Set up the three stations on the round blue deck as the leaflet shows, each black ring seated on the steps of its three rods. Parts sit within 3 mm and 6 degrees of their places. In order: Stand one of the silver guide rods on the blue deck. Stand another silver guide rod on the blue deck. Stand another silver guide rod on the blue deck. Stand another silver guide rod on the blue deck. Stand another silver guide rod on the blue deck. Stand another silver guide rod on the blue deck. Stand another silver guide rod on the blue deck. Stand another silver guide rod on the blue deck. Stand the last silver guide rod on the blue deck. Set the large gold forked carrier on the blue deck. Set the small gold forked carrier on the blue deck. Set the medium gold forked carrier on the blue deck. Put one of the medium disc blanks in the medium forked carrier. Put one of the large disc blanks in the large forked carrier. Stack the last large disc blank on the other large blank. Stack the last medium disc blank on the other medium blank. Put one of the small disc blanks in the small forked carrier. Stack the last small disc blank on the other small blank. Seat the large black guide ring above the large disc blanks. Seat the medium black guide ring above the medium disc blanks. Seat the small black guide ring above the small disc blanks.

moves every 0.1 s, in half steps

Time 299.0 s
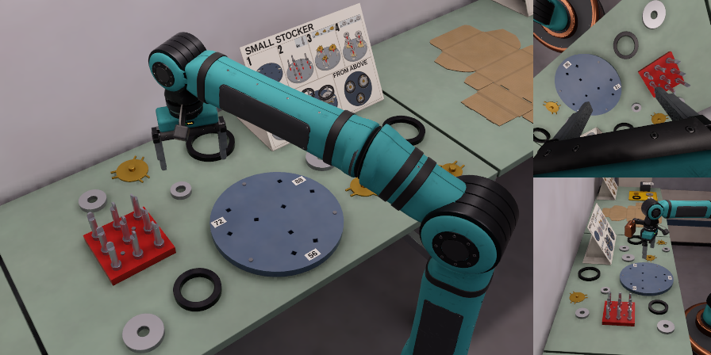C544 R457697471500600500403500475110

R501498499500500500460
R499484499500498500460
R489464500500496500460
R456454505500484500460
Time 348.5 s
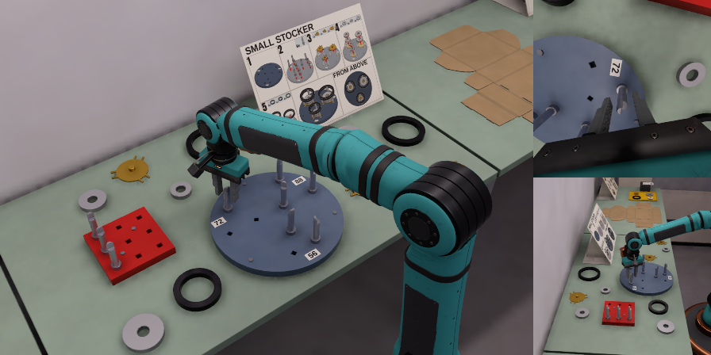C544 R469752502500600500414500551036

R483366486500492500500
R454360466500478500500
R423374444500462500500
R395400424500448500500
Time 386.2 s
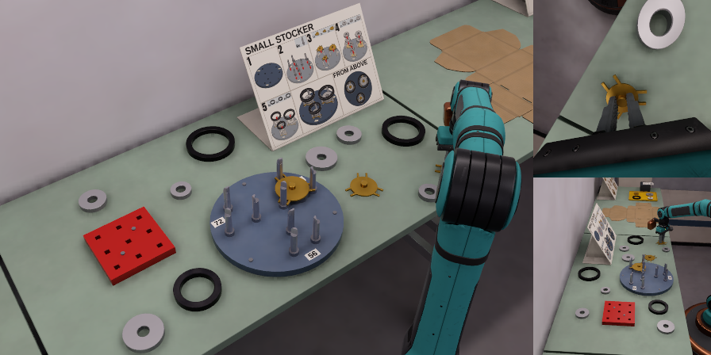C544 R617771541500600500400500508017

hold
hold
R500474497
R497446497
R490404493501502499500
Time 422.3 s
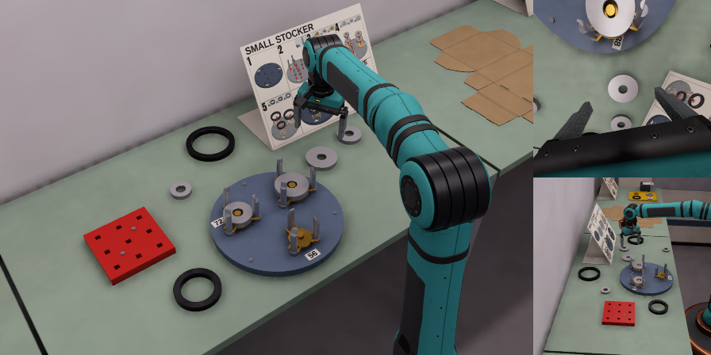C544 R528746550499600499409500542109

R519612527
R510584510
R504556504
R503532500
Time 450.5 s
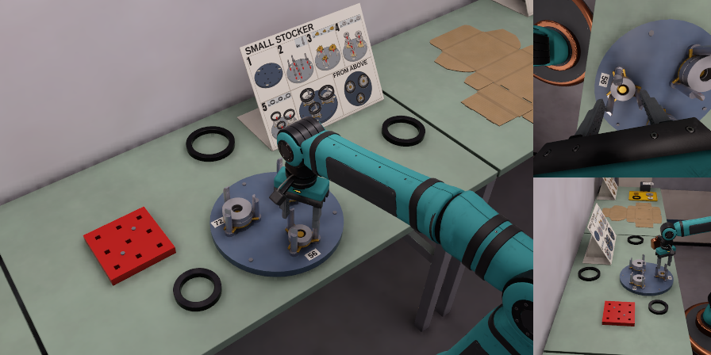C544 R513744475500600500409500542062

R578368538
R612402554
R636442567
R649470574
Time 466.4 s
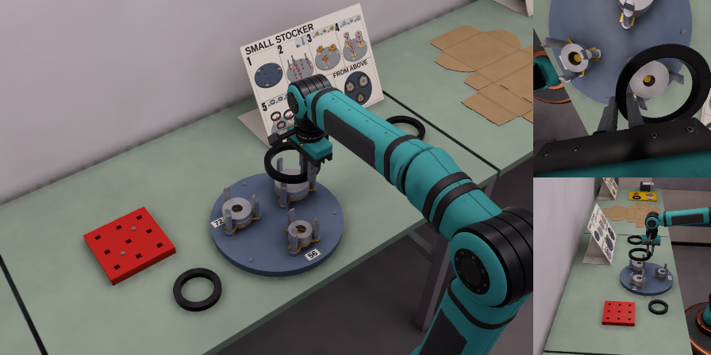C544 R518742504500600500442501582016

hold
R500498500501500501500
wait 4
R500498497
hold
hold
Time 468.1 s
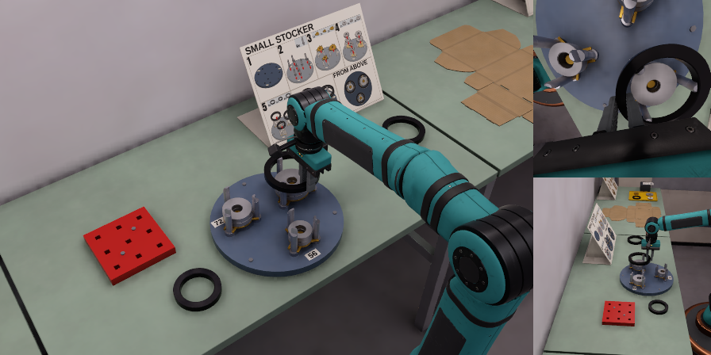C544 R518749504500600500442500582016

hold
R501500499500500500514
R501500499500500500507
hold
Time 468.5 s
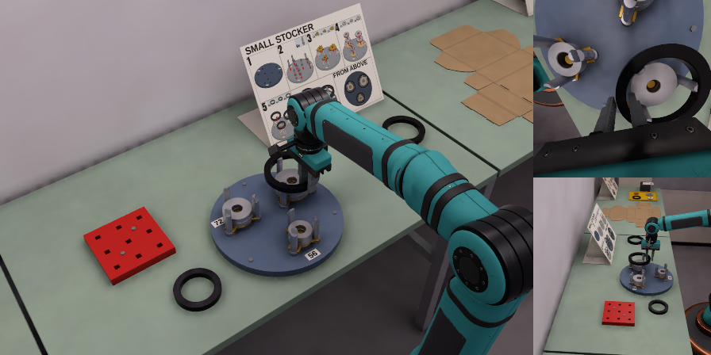C544 R518749504500600500442500582023

hold
R500494497
R500476497
R506454503
R531442525
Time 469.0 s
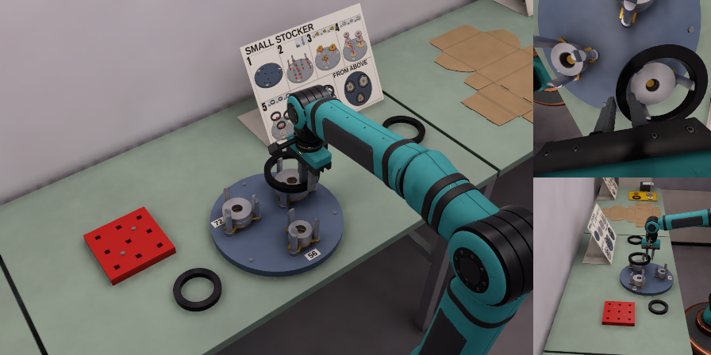C544 R518747504500600500442500582023

R563442550
R595458577
R619474595500500500515
R632486605
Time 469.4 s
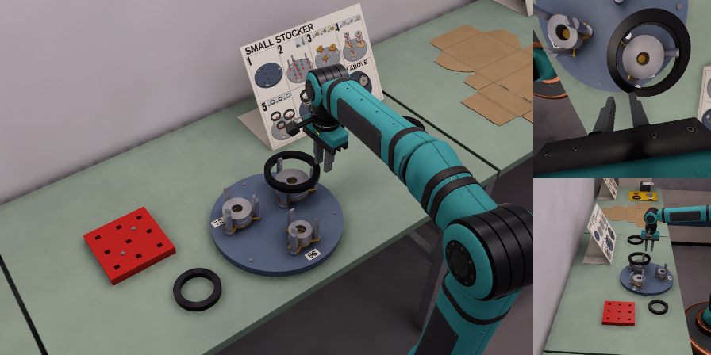C544 R530739514500600500442500582035

R639492609
R641494611
R644496611
R642498612
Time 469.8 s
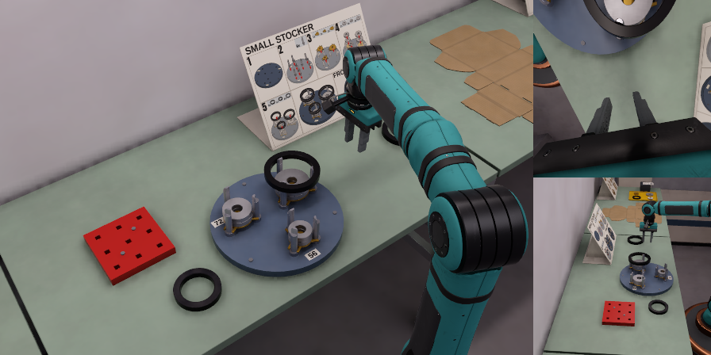C544 R551738532499600500442500582038

R642502612
R642506612
R641510611
R641518611
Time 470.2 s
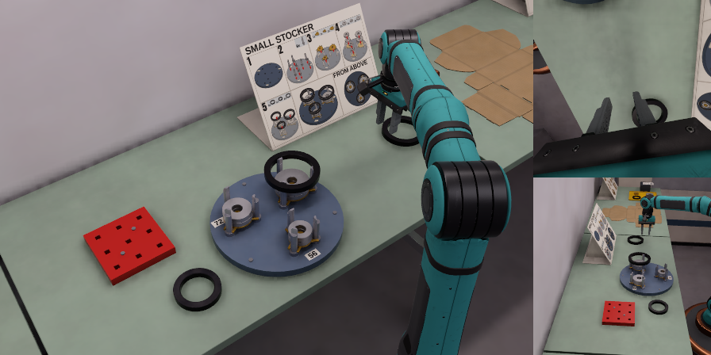C544 R573739550499600500442500582038

R638530608
R628552601
R612574588
R578592563
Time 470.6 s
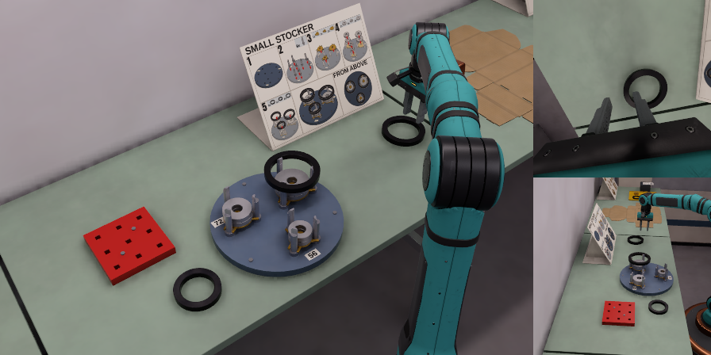C544 R594746567499600500442500582038

R544600535
R518584513
R504562501
R501538499
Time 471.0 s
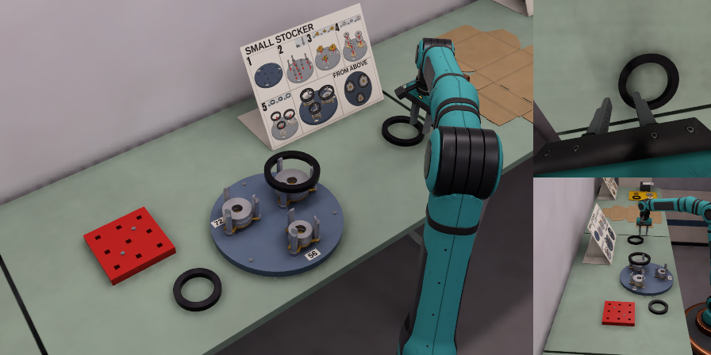C544 R599760571500600500442500582038

R499524499
hold
hold
hold
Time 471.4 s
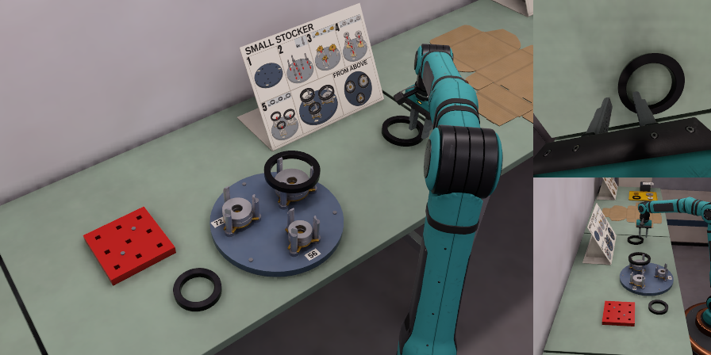C544 R599763571500600500442500582038

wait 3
R497496497
hold
hold
R497516500
R499534501
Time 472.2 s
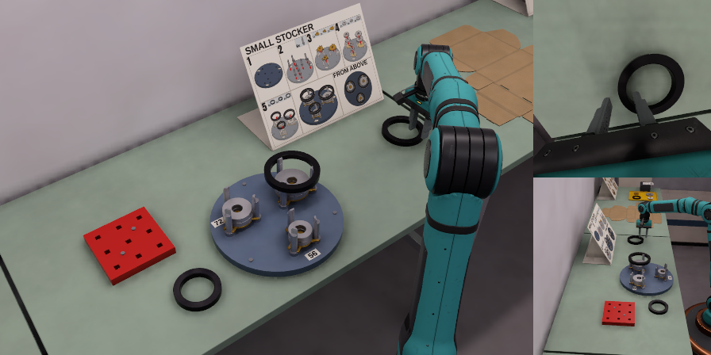C544 R599764571500600500442500582038

R500544503
R500540500
R500528500
R499516499
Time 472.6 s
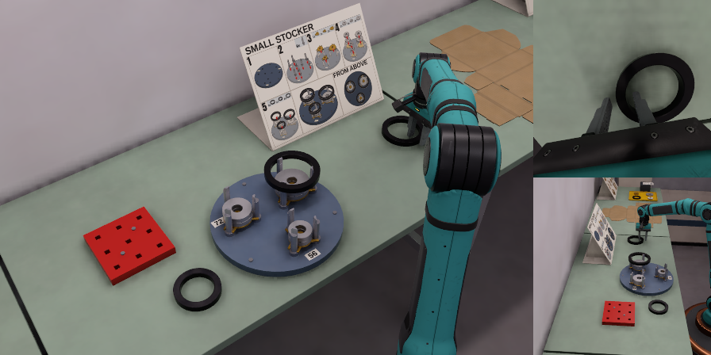C544 R599770572500600500442500582038

hold
R500502497500500500462
hold
hold
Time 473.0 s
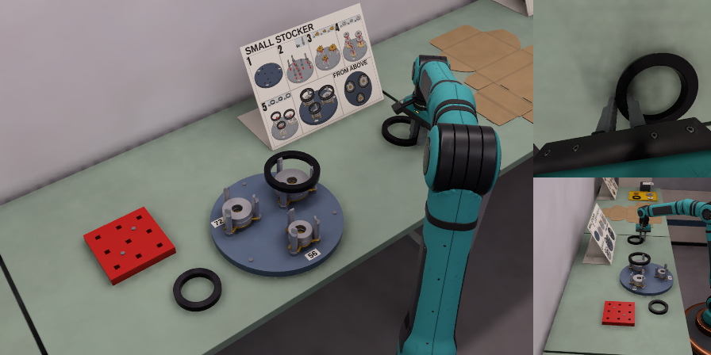C544 R599772572500600500442500582016

hold
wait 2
R499474499
R497444497
R489398492
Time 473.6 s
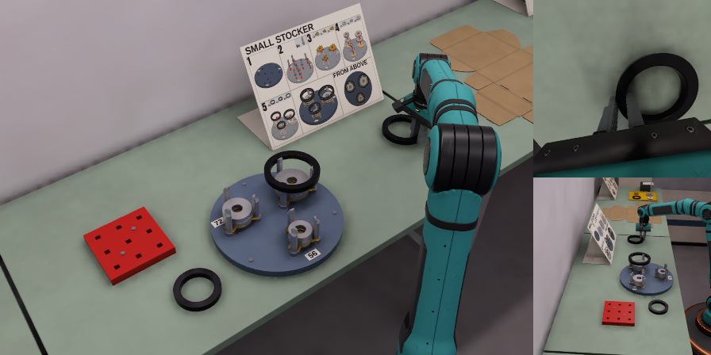C544 R599769572500600500442500582016

R477362480
R454346464
R430346445
R405366426
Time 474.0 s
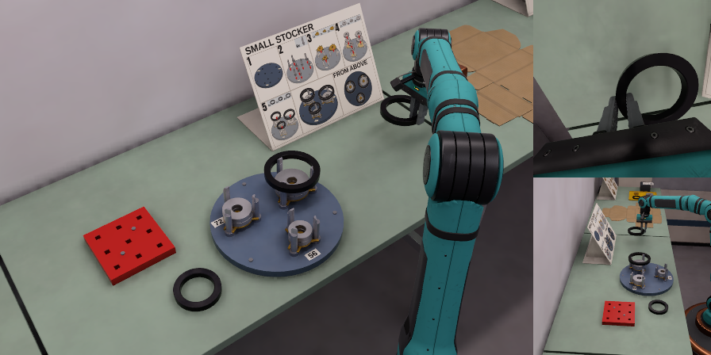C544 R594747568500600500442500582016

R383390410
R369418399
R361440391
R354460387
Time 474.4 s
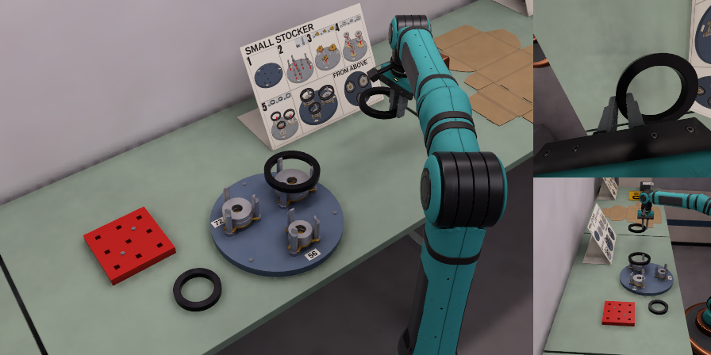C544 R575733553500600500442500582016

R351474384
R351486384
R349494382
R349498382
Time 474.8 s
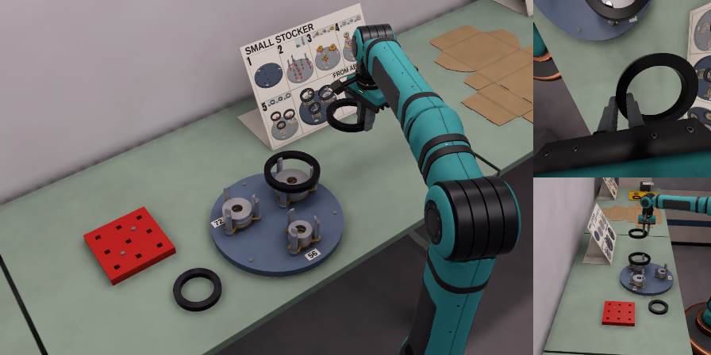C544 R551729535501600500442500582016

R349500382
R349500382
R351500381
R351498381
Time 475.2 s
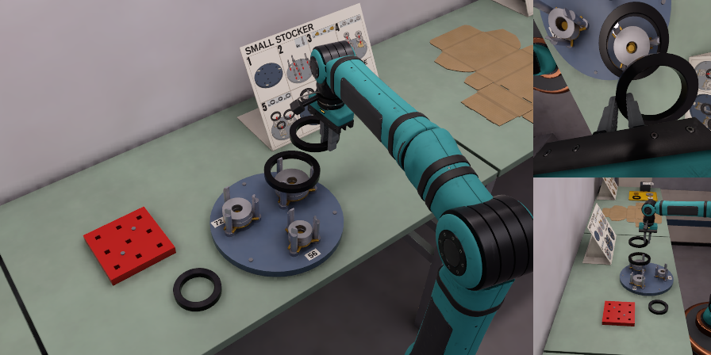C544 R528730517501600501442500582016

R351498384
R351500384
R351500384
R349502382
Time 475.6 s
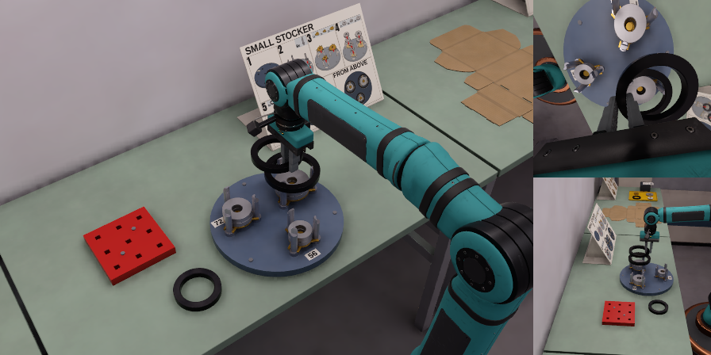C544 R504730499501600501442500582016

R356508386
R386532410
R423556438
R460566466
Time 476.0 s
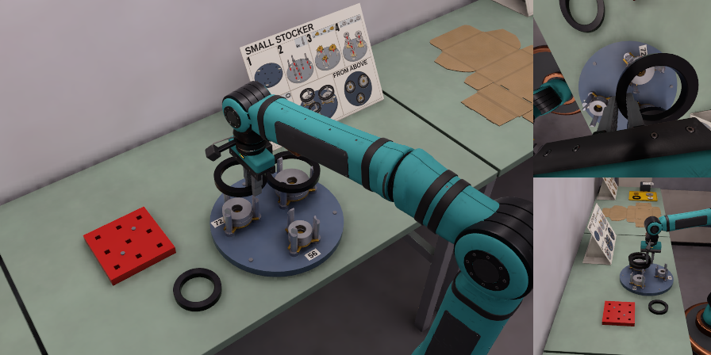C544 R485733484501600501442500582016

R483560483
R494542494
R500524497
hold
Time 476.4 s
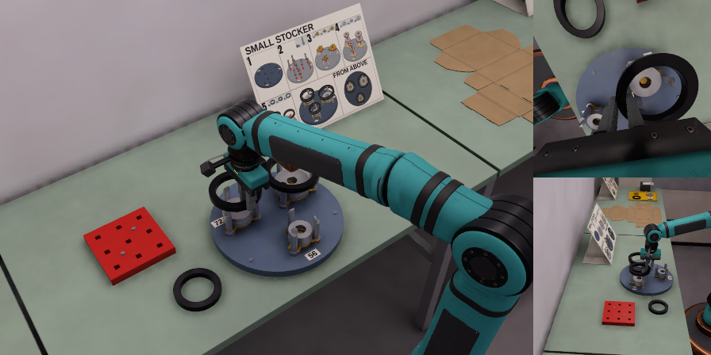C544 R483742482500600500442500582016

R501504499
R501500499
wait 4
R504498499
hold
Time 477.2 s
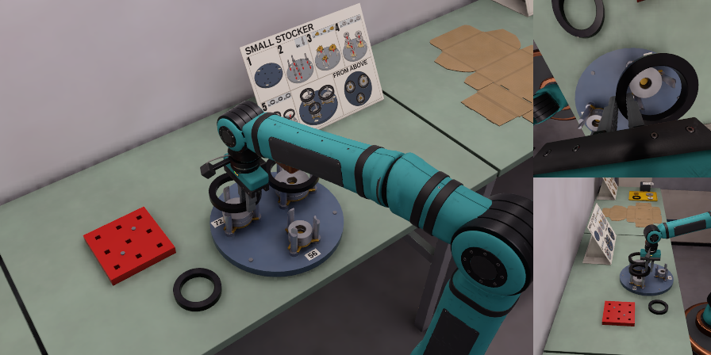C544 R483742482500600500442500582016

hold
hold
R501508499
R503520497
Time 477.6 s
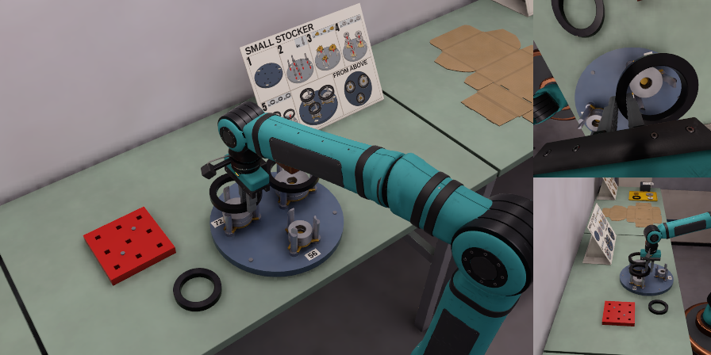C544 R483743482500600500442500582016

R503530497
R501530499
R501524499
R501516499
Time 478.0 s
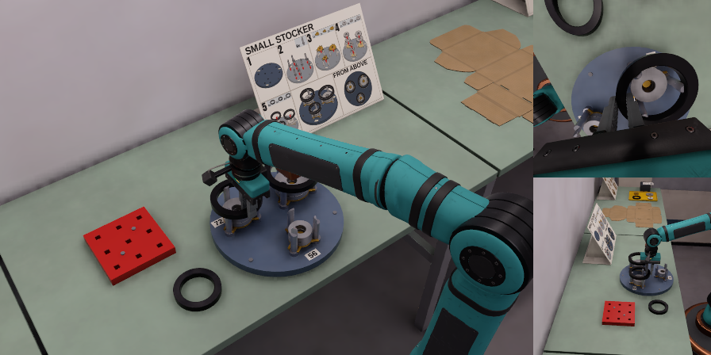C544 R483748482500600500442500582016

R501508499
hold
hold
R501498499
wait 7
R501496499500500500515
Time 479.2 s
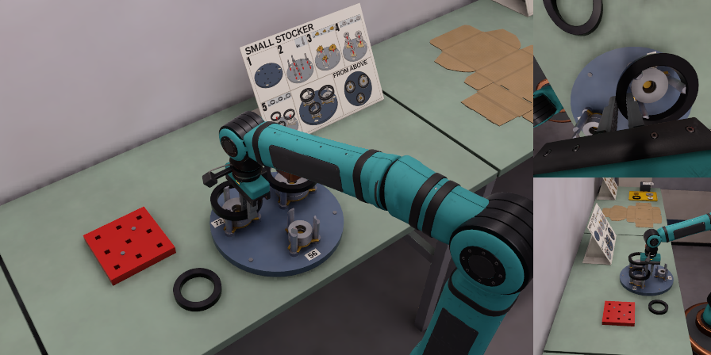C544 R483749482500600500442500582018

R501498499500500500507
hold
hold
hold
R501484499
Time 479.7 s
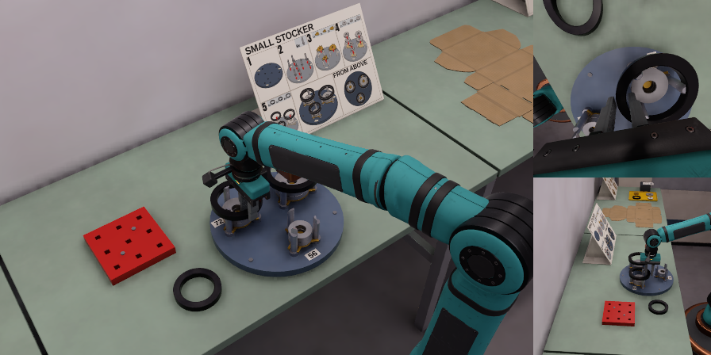C544 R483749482500600500442500582023

R501462499
R490444476
R473440439
R453450397
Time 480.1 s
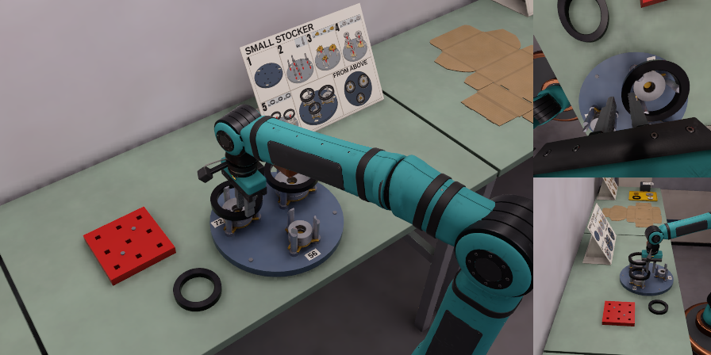C544 R480741477500600500442500582023

R437468365500500500515
R428488348
R424506338
R428536345
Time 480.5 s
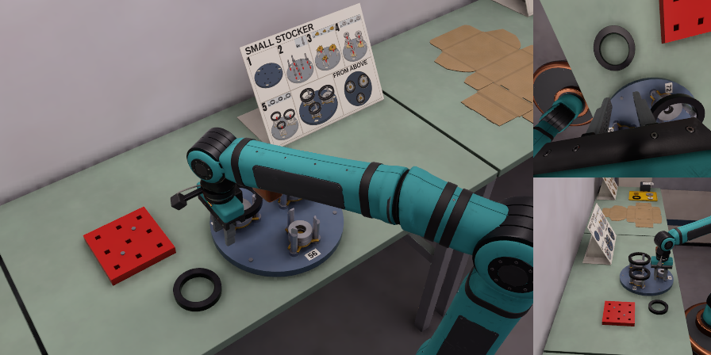C544 R469739454500600501442499582038

R434570359
R450598391
R468612427
R484600459
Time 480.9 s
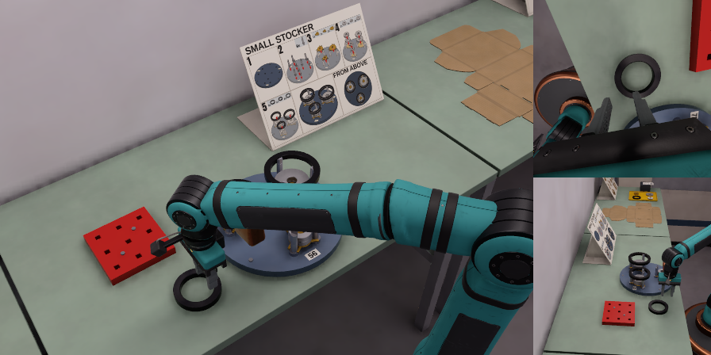C544 R461754438500600501442500582038

R494578480
R500552492
R501532496
hold
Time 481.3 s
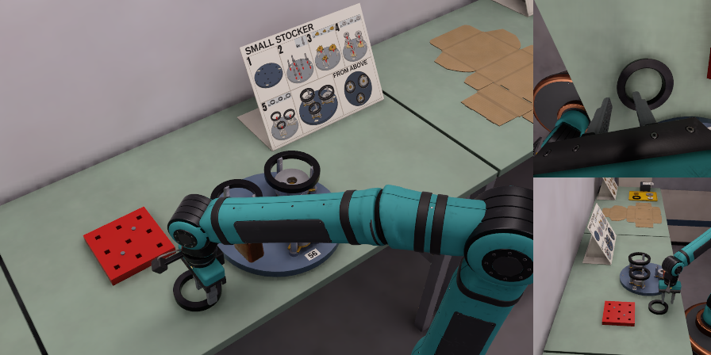C544 R460763436500600500442500582038

R501506499
hold
hold
hold
R501516499
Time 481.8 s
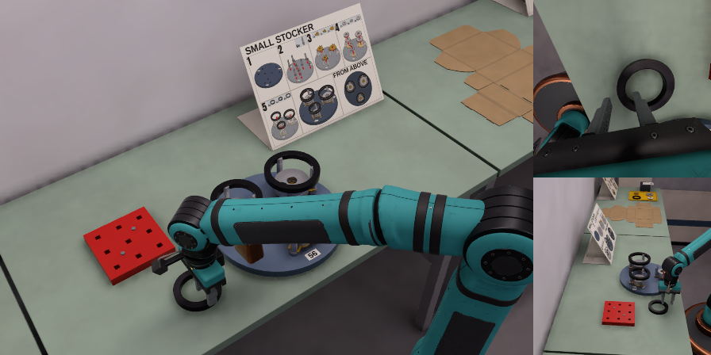C544 R460763436500600500442500582038

R501534499
R501544499
R501540499
R503528497
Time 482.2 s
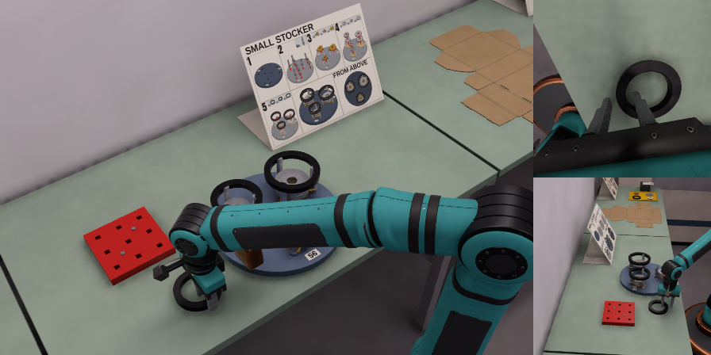C544 R460769436500600500442500582038

R503518497
hold
R503502500500500500462
hold
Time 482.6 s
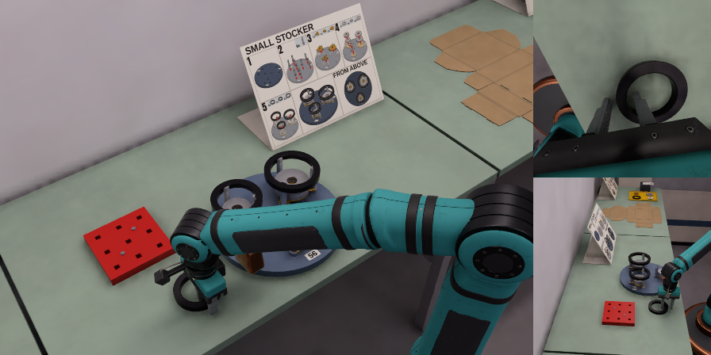C544 R460772436500600500442500582034

hold
R501498499
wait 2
R501474499
R503444500
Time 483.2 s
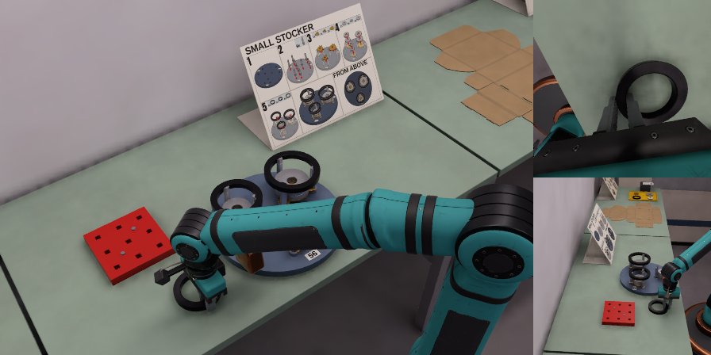C544 R460771436500600500442500582016

R506400500
R511364503
R530340513
R551336525
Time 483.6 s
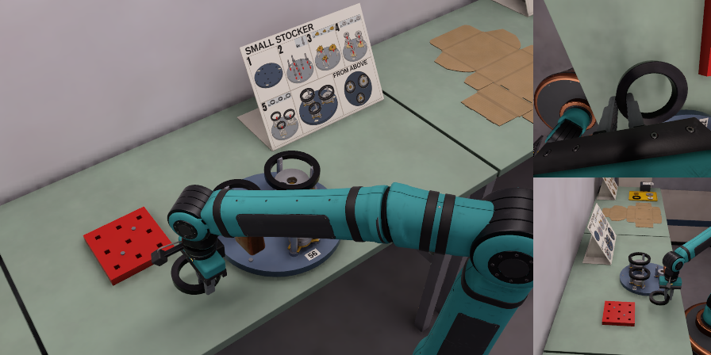C544 R462753437500600500442500582016

R585354542
R614380556
R639416567
R653446575
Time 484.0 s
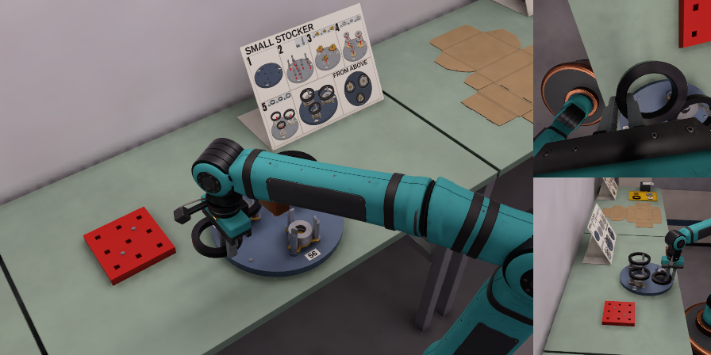C544 R477733445499600499442500582016

R660472579
R662488581
R659498578
R655504577
